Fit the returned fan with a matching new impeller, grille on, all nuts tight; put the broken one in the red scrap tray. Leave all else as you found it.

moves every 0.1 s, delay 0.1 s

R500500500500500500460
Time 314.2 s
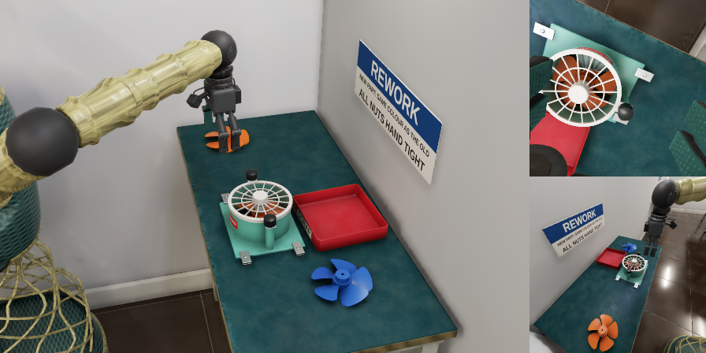C535 R474692559500600500463500593112e409633459

R502503503500510500460
R507507508500525500460
R510510513500537500460e502486520
R512512515500545500474e502484524
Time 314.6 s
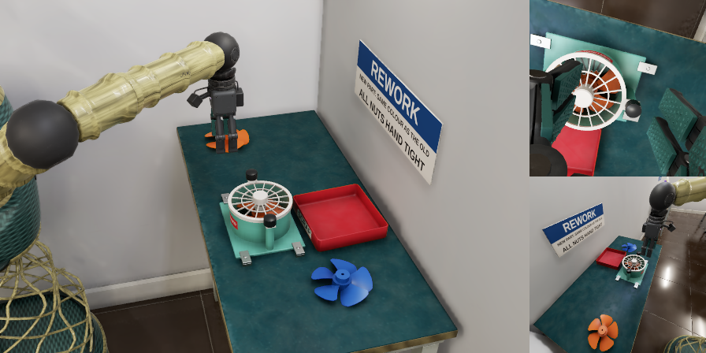C535 R476694561500600500486500599061e408630461

R513514514500548500500e501482527
R513514514500548500500e500481529
R512514514500548500500e500482530
R512515514500549499500e500482531
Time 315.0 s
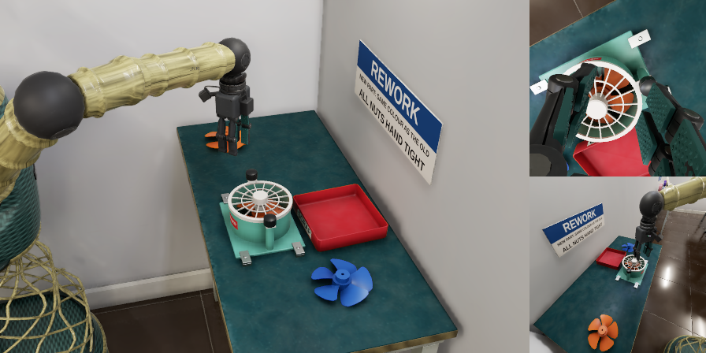C535 R482700567499600500554500584050e409623473

R512516513500549499500e499483532
R511517512500549499500e499484534
R510518512500549500500e498485535
R509518511500548500500e498485537
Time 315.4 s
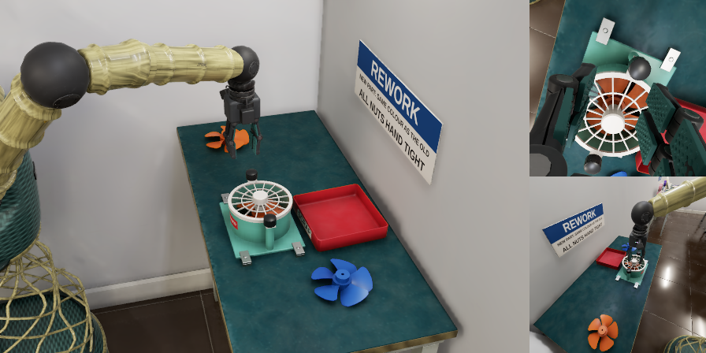C535 R487707573500600500597500526050e409616487

R509519510500548499500e498486538
R509520510500548499500e498487539
R507519509500545500500e493485548
R506517508500540500500e486481562
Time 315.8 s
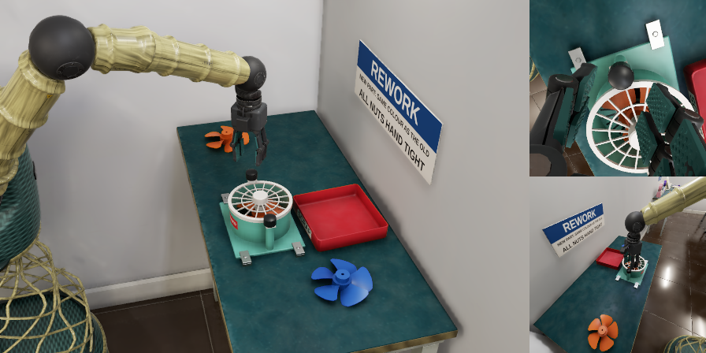C535 R491716577500600500590501457050e409610503

R504510506500528499500e486484552
hold
R500500499500502499500
hold
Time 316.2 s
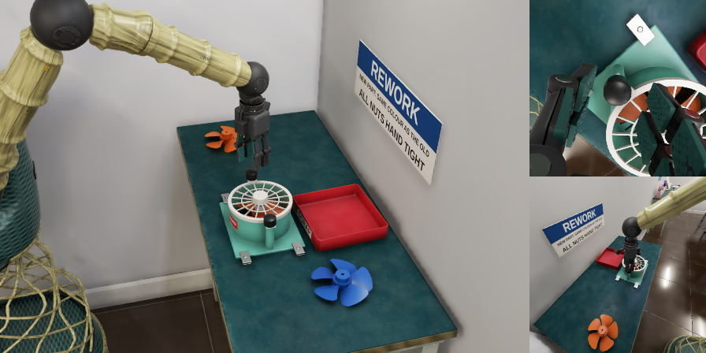C535 R493720578500600500571500430050e404604522

hold
hold
hold
R499500500
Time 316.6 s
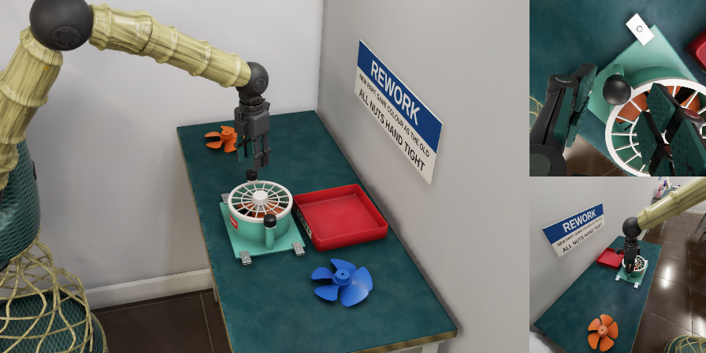C535 R493720578500600500571500430050e404604522

hold
R499499501
hold
hold
R499505499e500500505
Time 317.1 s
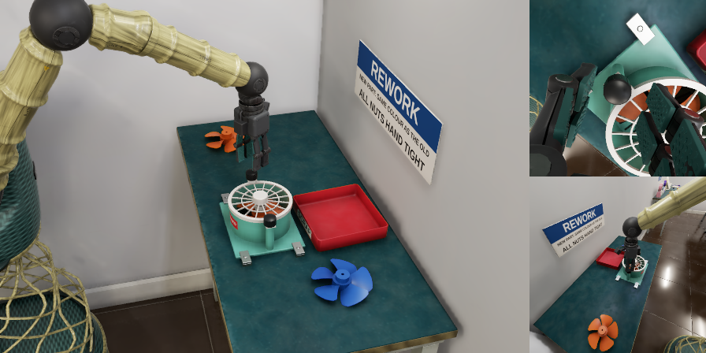C535 R492720579500600500571500430050e404604522

R498512498e500500511
R498517498e500500517
R498518498500500500491e500500520
R499515499e500501518
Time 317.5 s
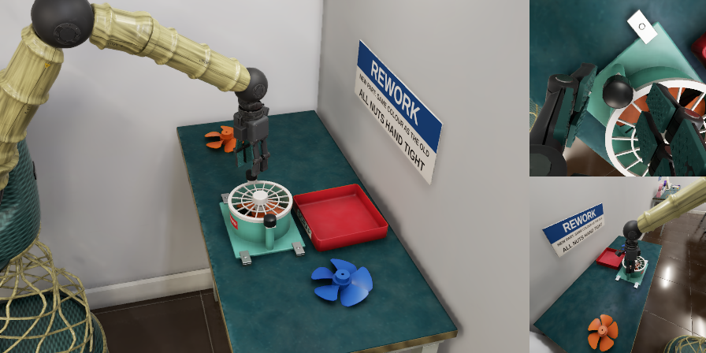C535 R492724578500600500571500430050e404604526

R499511500e500501515
R500507500e499500513
Re499500511
hold
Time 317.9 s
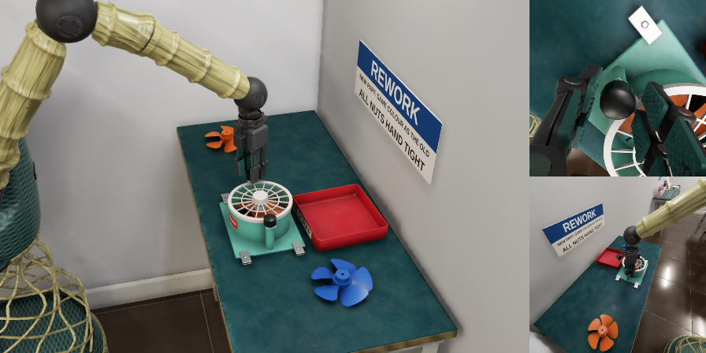C535 R492730577500600500571500430041e404604533

R500500500
hold
R499500500500500500483
hold
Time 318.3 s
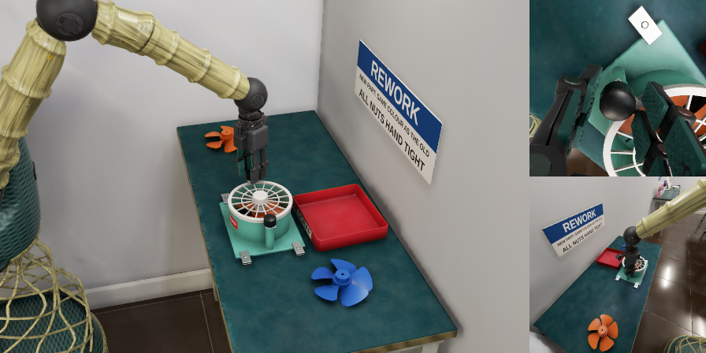C535 R492730577500600500571500430041e403604534

hold
hold
hold
R500500501500500500494
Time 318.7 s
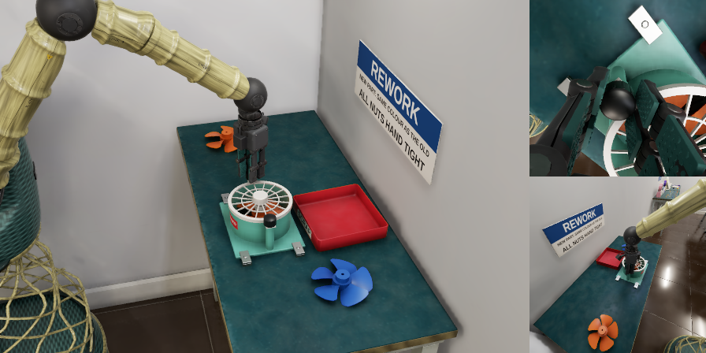C535 R492730577500600500571500430028e403604534

R500500501500493500500e500500504
R500500501500480500500e501500501
R500500501500465500500
R500500500500452500500e513508466
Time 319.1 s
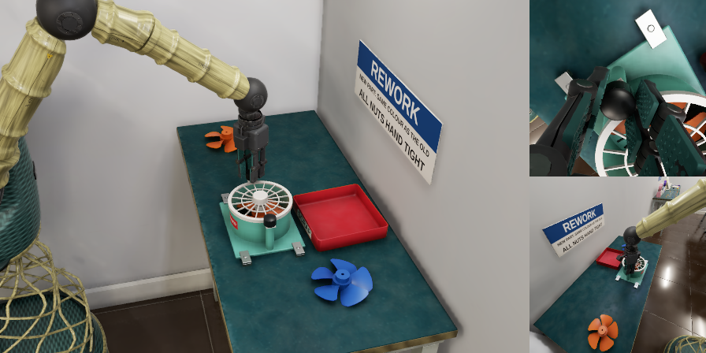C535 R492730577500600500583500444028e403604535

R500500500500445501500
R500500500500443501500e518516454
R500500500500443501500
R500500500501444501500e519520457
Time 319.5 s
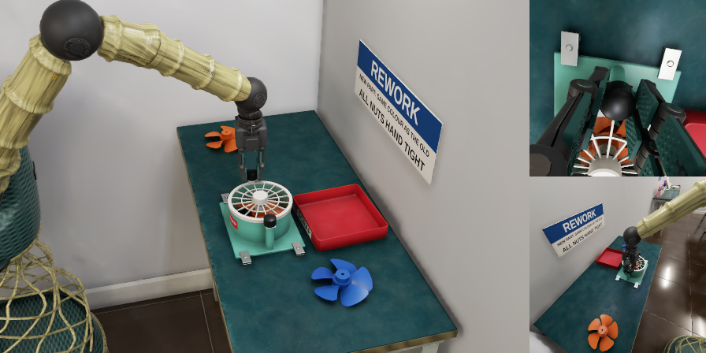C535 R492730578501600499598500521028e409608520

R500500500501444501500e519523458
R500500500500444501500
R500500500500444502500e518526465
R500500500500444502500
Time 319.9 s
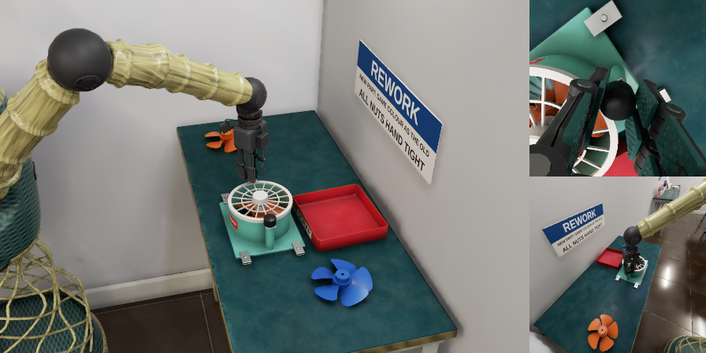C535 R492730578501600500550500587028e416616504

R500500499500443501500e516527471
R500500499500443501500
R500500499500444501500e514526477
R500500499500444501500
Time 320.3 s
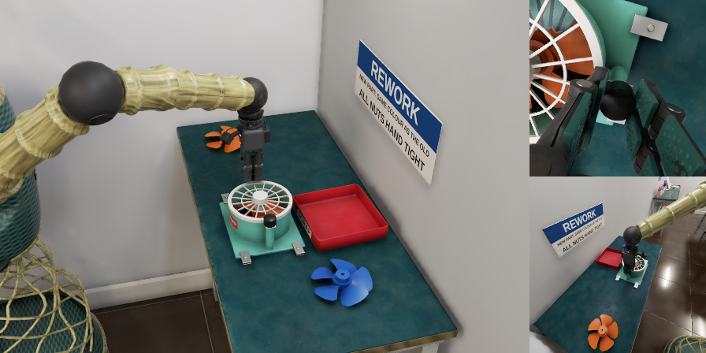C535 R492730578500600500468500595028e422627491

R500500499500444501500e512524481
R500501499500444501500
R500501499500444501500e511523485
R500501499500445501500
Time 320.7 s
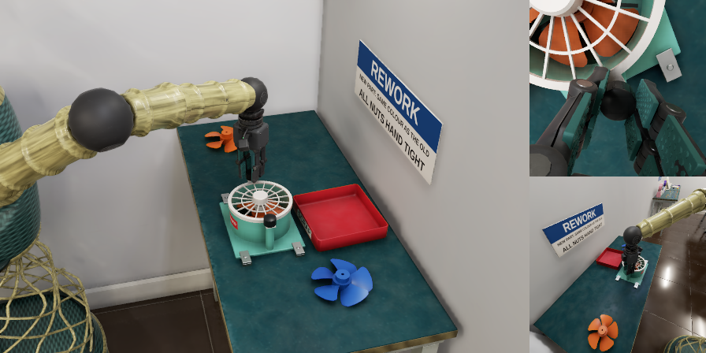C535 R492729578500600500409500541028e427636483

R500501498500446501500e509521488
R500501498500447501500
R500501498500447501500e507519491
R500501498499446501500
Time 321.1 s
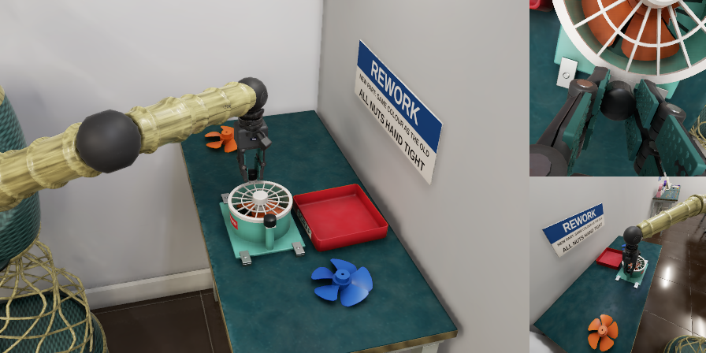C535 R492729578500600500407500462028e430645478

R500501498499446501500e507518493
R500501499499447501500
R500501498499446501500e506516494
R500501498499446501500
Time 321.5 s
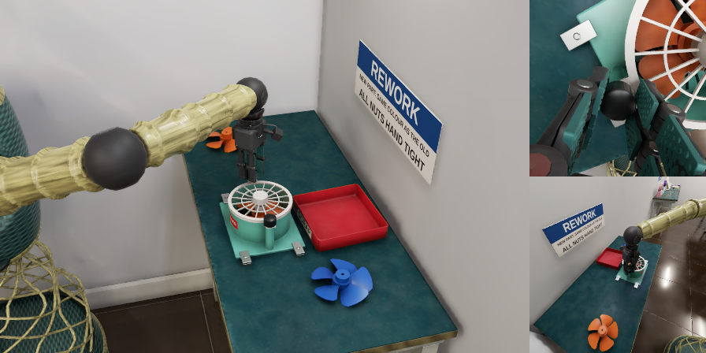C535 R492729578500600500462500408028e433652475

R500501498499448501500
R500501498499455501500e505512497
R500501499499464501511
R500501499499480500500
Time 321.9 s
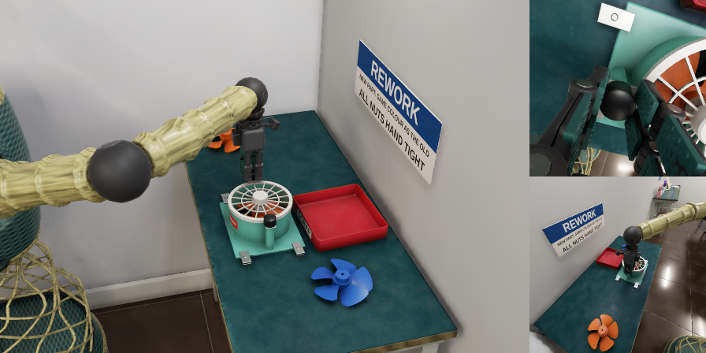C535 R492729578500600500532500405029e435658472

hold
hold
R499499501500502501500
R500500500500513501500
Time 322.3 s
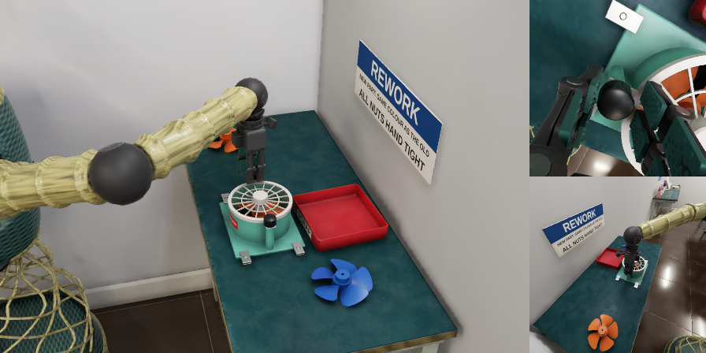C535 R492729577500600500542500409039e435659472

R500500500500527500500
R499499501500541499500e497492503
R499499501500550499500
R500500500500553500500e496488505
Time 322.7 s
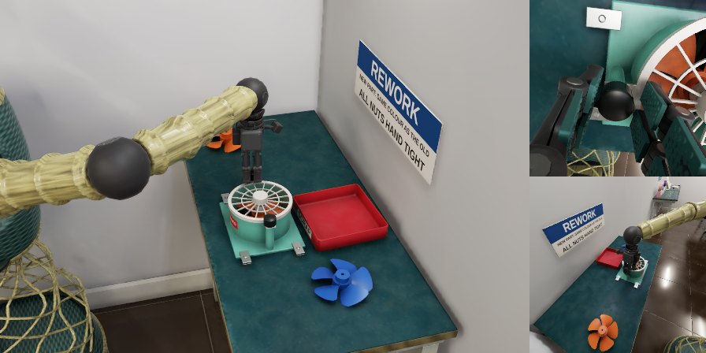C535 R492730578500600500497500400039e434656473

R500499500500553500500
R499499501499553500500e495485507
R499499501499554500500
R500500501500553500500e494485507
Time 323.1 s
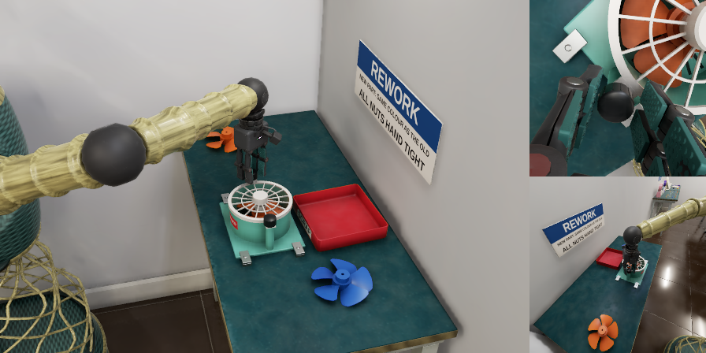C535 R492730577500600500427499432039e432650476

R500499500500554499500
R499499500500554499500e494484508
R499499501499553500500
R500499501500554500500e493482512
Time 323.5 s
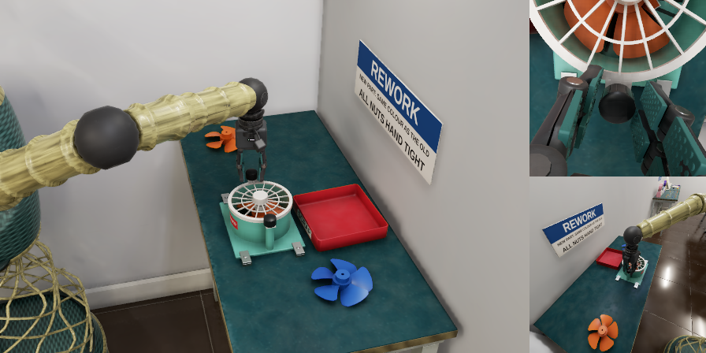C535 R492730577500600500400500505039e430643479

R500500500500555500500
R499499500500555500500e491479514
R499499501499556500500e490478516
R500499501499557499500
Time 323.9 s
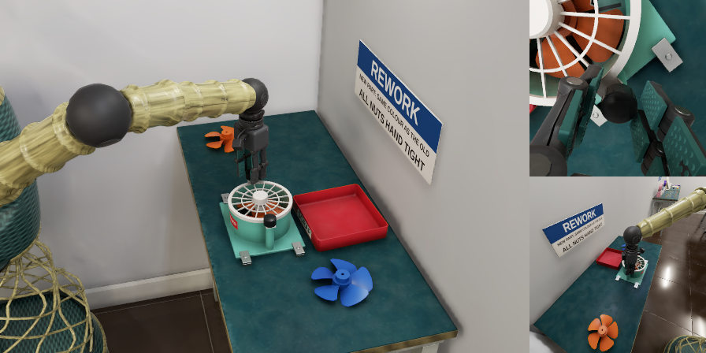C535 R492730577499600500435500576039e426635484

R500499501500556499500e488477520
R499498501500556500500
R499499500500556500500e487477524
R500500500499556500500
